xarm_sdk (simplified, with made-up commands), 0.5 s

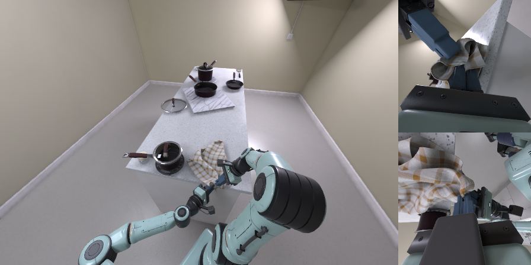R 138 -353 984, 33 37 -87, -76 65 -1, 3. L 164 -353 943, -2 -99 -14, -24 14 -96, 6. Camera 10 -61 1623, 48 -54 -69, -75 -67 0
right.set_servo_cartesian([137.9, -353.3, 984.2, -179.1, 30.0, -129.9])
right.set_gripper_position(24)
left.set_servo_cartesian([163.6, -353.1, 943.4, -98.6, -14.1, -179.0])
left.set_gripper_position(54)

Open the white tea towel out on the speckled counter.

right.set_servo_cartesian([138.4, -352.8, 984.6, -178.9, 30.0, -129.8])
right.set_gripper_position(196)
left.set_servo_cartesian([163.5, -353.1, 943.5, -98.5, -14.1, -179.0])
left.set_gripper_position(1)
